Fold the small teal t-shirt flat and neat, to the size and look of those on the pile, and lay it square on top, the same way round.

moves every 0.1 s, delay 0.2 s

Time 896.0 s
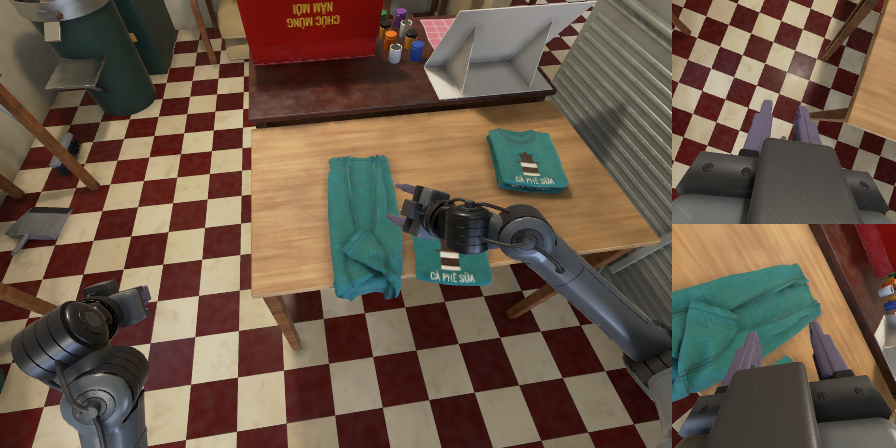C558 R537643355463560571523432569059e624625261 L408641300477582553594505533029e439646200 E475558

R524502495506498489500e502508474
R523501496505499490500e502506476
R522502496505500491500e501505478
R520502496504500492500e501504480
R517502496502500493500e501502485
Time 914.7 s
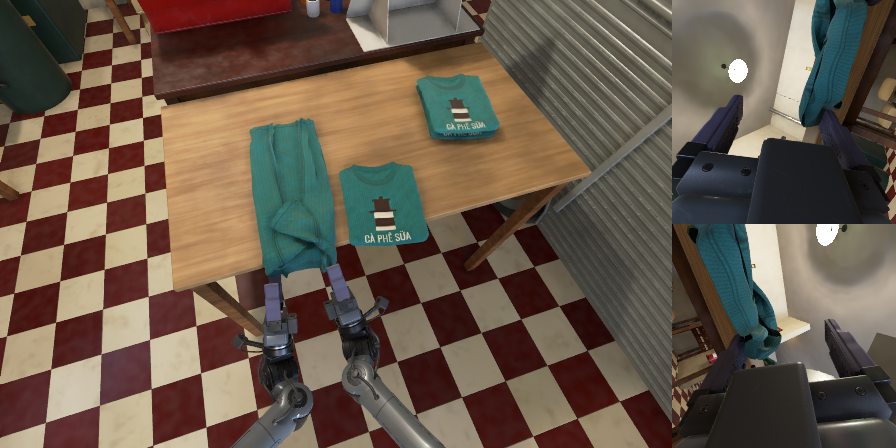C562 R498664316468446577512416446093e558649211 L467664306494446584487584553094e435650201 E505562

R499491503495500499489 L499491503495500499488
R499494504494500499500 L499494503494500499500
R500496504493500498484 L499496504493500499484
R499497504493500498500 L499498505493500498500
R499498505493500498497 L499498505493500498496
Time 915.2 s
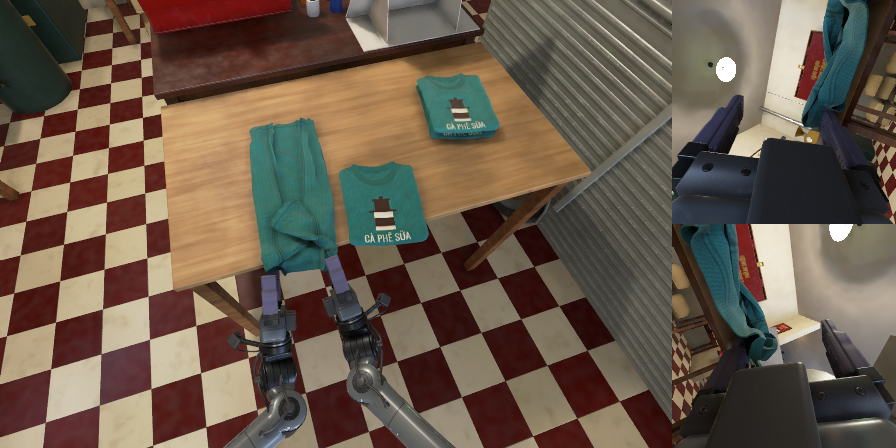C562 R497659318467454582511411455077e565650209 L466659308493454589489589545079e427649199 E505562

R499499505494500499500 L499498505494500499500
R499500505495500499497 L498499505495500499500
R498500504495500499500 L498500504495500499500
R499499503496500499500 L499501503496500499497
R500501503497500499500 L500501502497500499500
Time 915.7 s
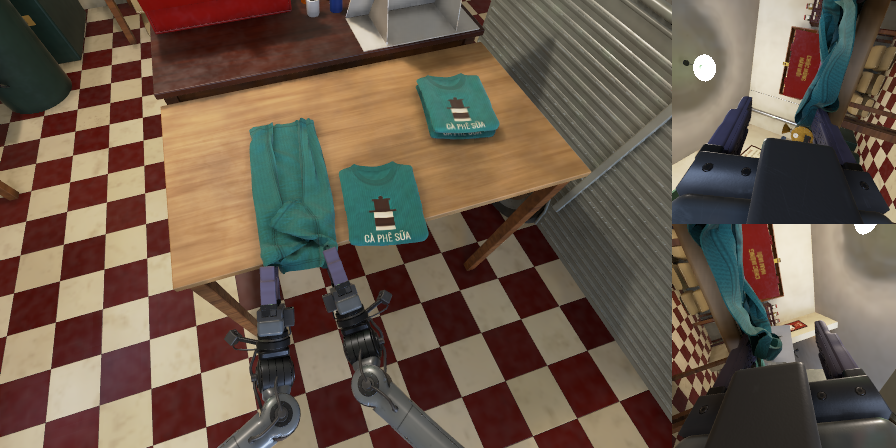C562 R497658320466465587508406466071e569649209 L465658311492465593492594534074e423648198 E505562

L499500502
R500500501499500500500 L499500502499500500500
hold
L500500500
R500500500
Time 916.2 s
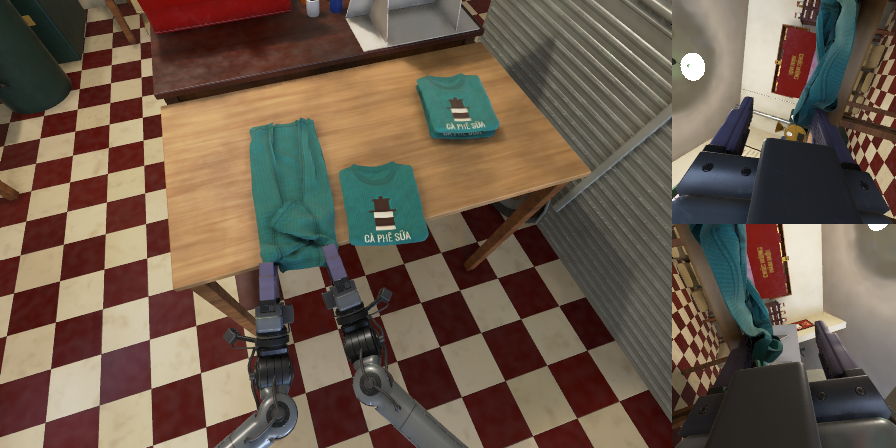C562 R496658321465469589507405470071e570649209 L465658312492470595492595530071e422648198 E505562

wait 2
R500500501499500500497 L500500501498500499500
R500500501498500500496 L500500501496500499496
R500500501497500499500 L499500502493500499500
R499501502496500499500 L499500504491500498493
R499501502495500499497 L499500505489500497500
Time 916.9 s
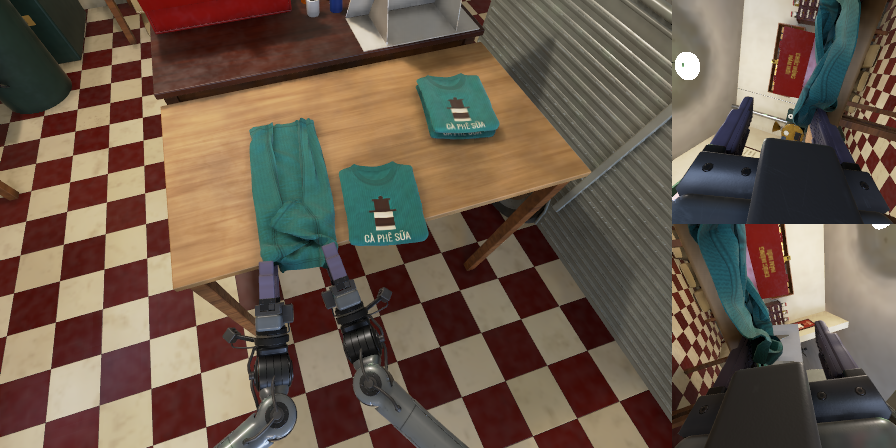C562 R496658322465471589507404472069e570649208 L465659312491474596493596525071e420648197 E505562

R499501502495500499494 L499500505487500497497
R499501502495500498500 L498500504487500497500
R500501502494500498497 L498501504487500497497
R500501502494500499500 L499502504487500497500
R500502502495500499496 L500503504487500497497
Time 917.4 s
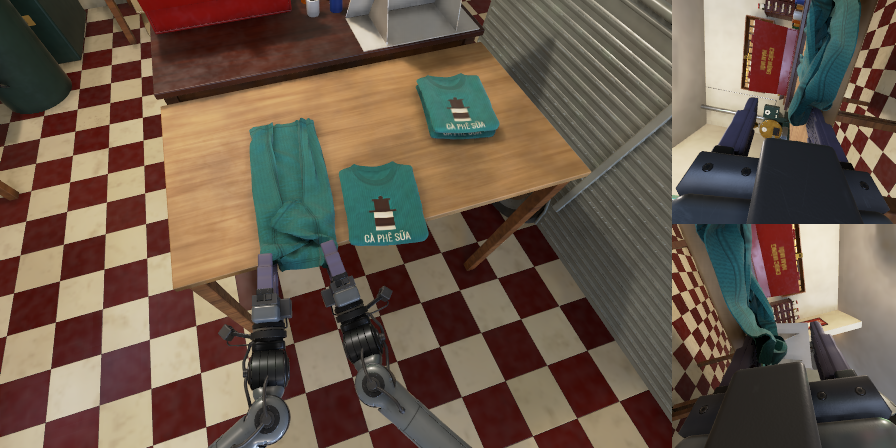C562 R496659323465481592504402481058e572649208 L464659314491497600499600503058e417647196 E505562

R499501502495500499500 L499503504488500497500
R499501503494500499495 L499502503488500497495
R500502503495500499500 L499502503489500497500
R500502502495500499497 L499503503490500497496
R500502501495500499500 L499503503491500498500
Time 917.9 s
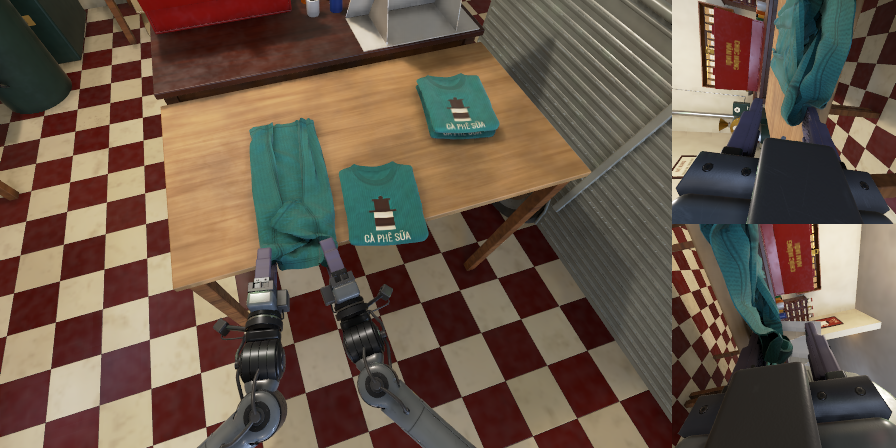C562 R496660324464491593502400492049e574649208 L464660316491521597505598479050e418647196 E505562

R499502501496500499500 L500503502492500498500e501501506
R500502501497500499500 L500502501494500499500
R500501501498500499489 L499501501496500499489
R500503500 L500503500
R500505500500500500492 L500504499499500500493
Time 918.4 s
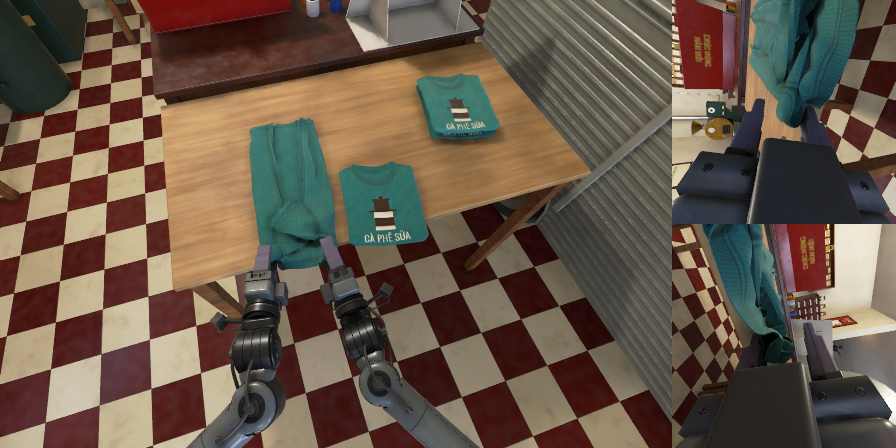C562 R496661325464499593500400499039e574649208 L464661318492536593508593465039e419648198 E505562

R500505500 L500505498
R500504500500500500491 L500504498500500500490
R500504500 L501504498500500500490
R500504500500500500495 L501504499500500500495
R500504500 L500503499
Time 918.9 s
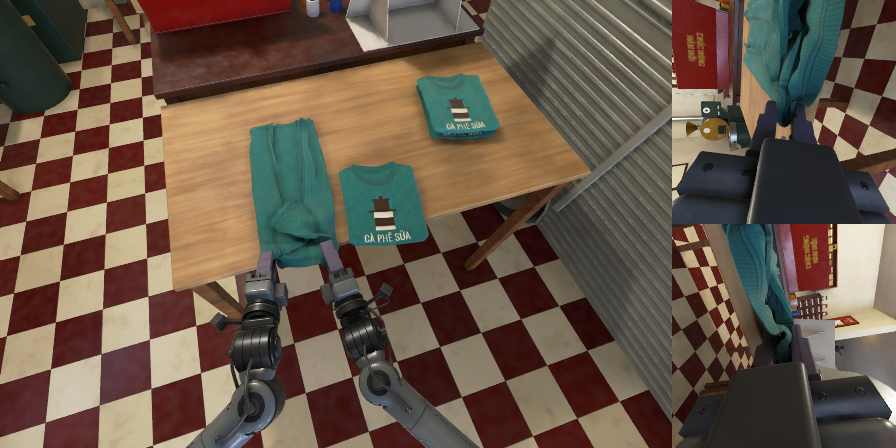C562 R496663325464500593500400499018e574649208 L464664317492537593509593463018e419648197 E505562

R500503500500500500493 L500503499500500500494
R499503500500500500493 L500504499500500500494
R500503500 L501504498
R500502500
hold
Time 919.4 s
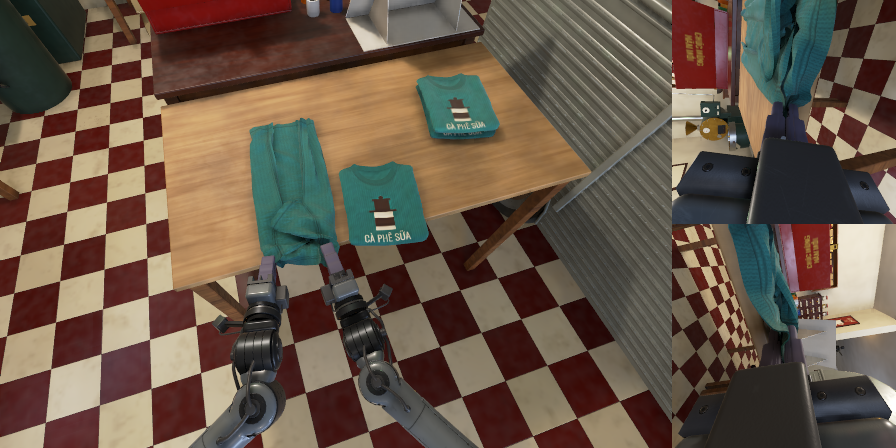C562 R495665325464500593500400500007e573649208 L464666316492537593509593464006e419647197 E505562

hold
hold
R500498500499499500500 L500498500
R500496500498499500500 L500496500
R501495500497500499500 L500494500499501500500
R500495500496500499500 L500492500
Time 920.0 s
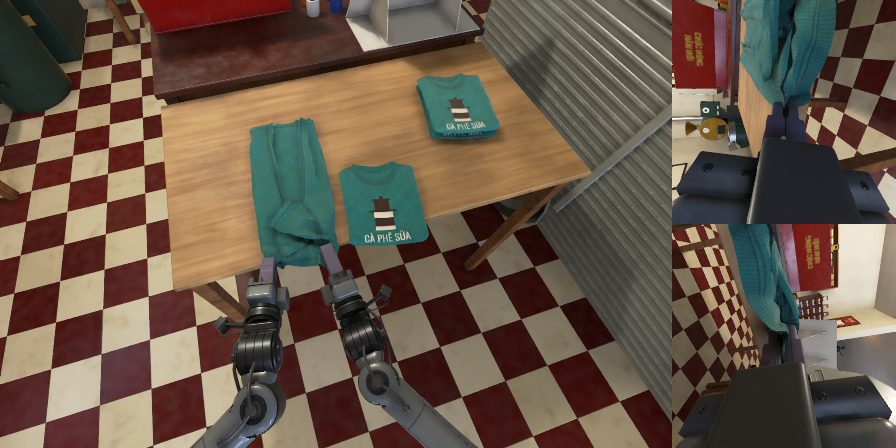C562 R495665325464500593500400500007e574649209 L464665316492537593509593463006e419647197 E505562

R499493501494499499500 L499489500499501499500
R500491501493499499500 L500488500499502499500
R500489501493500499500e502500499 L500485501499502500500
R499487501492499499500e501500500 L500483501498502499500
R500485502491499499500e502499504 L500481501498502499500
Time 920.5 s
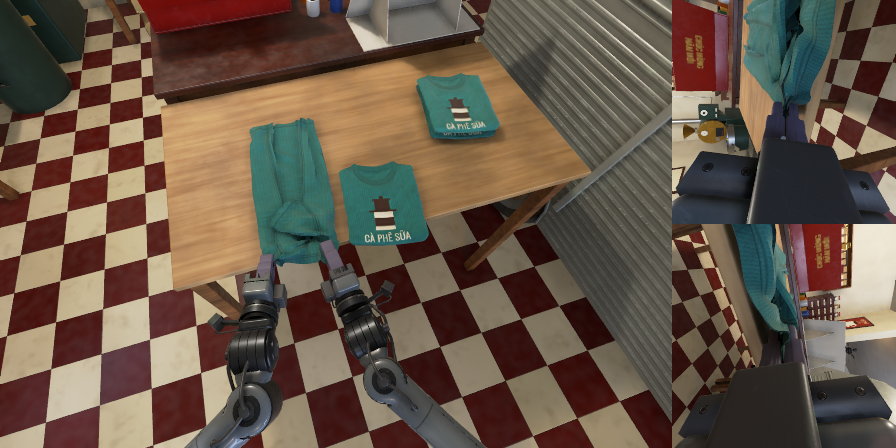C562 R496661325463511592498401511007e576648209 L464660316495539592508592461006e417647197 E505562

R500483503490499498500 L500479501498502499500
R500482503490499498500 L501478501498502499500
R500481503491499498500 L500477502497502499500
R499479504492499499500 L499476505497502499500
R499477507494499499500 L499475508498502499500
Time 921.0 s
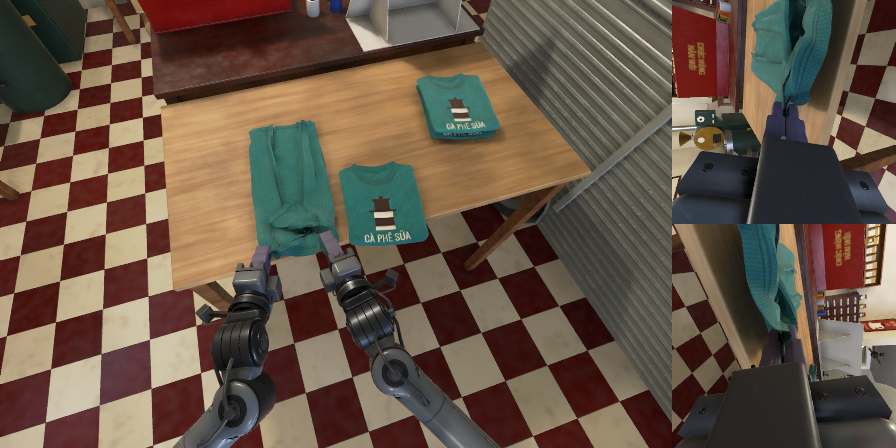C562 R495652326462528588495404528007e576648213 L464649316499543590508590457006e419648201 E505562

R498476510494499499500 L498475511498502498500
R498476513494499500500 L497474514498501498500
R497475514495499500500 L497474517497501499500
R497475515495499499500 L498474519497502499500
R498475517495500499500 L497475520498502499500
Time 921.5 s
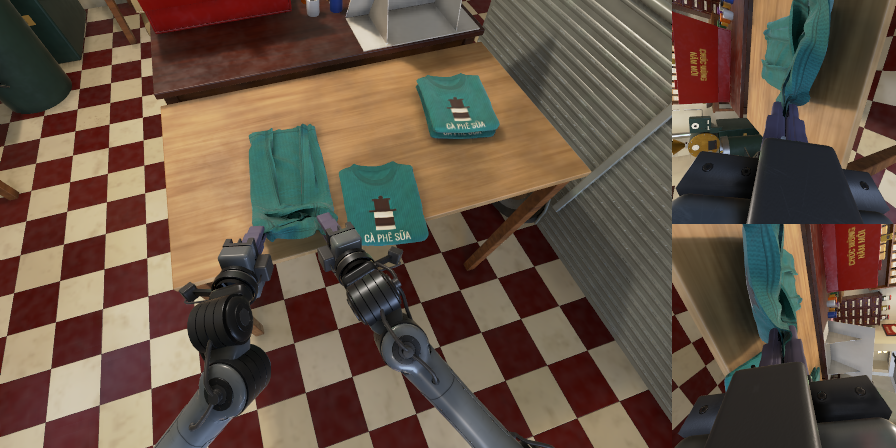C562 R494639331461539584493408539007e573646223 L463634322504547588509588453006e426649213 E505562

R497476517495500499500 L495475520498501499500
R496476516495499500500 L495475519497501498500e491488551
R497476517495499500500 L497476519e472480551
R496477517496500499500e468491518 L495477519498501500500e468478544
R496477517497500499500e471490519 L495477519498501500500e480481535
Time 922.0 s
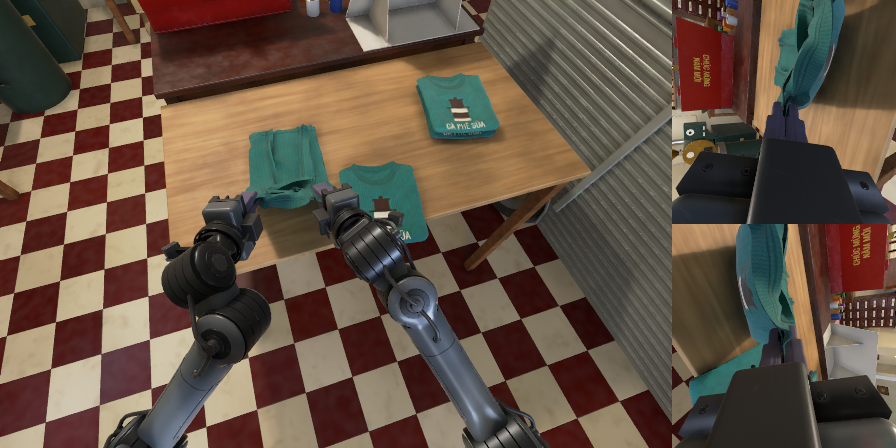C562 R493625340461547579491413548007e559643234 L461620333508551586510585449006e423644238 E505562

R497477518497500500500 L496477519498500499500e496485529
R498477519498500500500 L497477520
R497477520498500499500 L497477521499500500500
R496478520498500499500 L497478521
R495478520498500500500 L495477521499500500500
